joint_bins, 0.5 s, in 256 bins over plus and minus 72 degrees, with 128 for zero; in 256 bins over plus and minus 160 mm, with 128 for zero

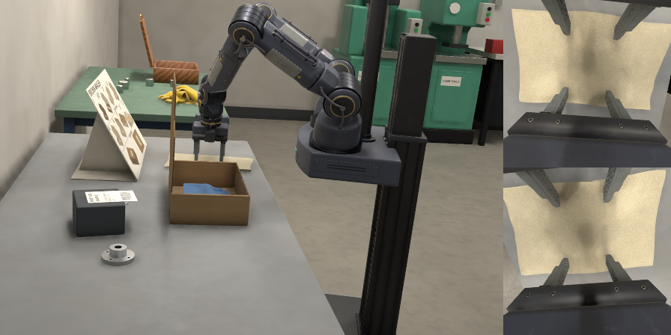R joints -1 58 18 96 -45 40 -49, 473 -43 829, -2 14 -99, 99 14 0, 70. L joints 3 55 19 103 -51 37 -29, 457 67 830, 2 -14 -99, -99 -13 0, 70. Torso joints 547. Base. Camera 157 2003 1392, 8 -96 -28, -99 -10 8

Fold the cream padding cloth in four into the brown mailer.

128 129 127 128 127 127 128 163 128 130 127 127 127 127 129 162 128 128 128 128
